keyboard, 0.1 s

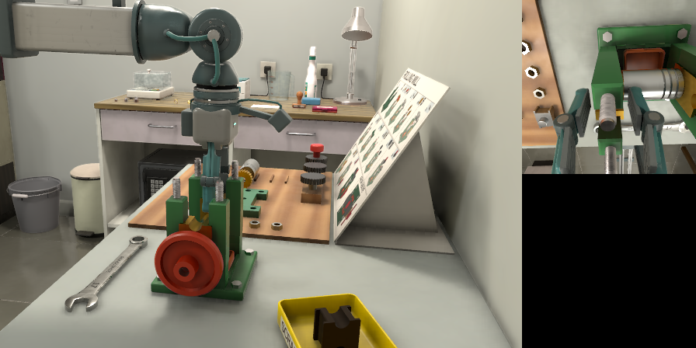R -60 235 681, 0 100 0, -14 0 -99, 41. Base. Camera 336, 1 28 96, 100 -3 0

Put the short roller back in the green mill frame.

> r16
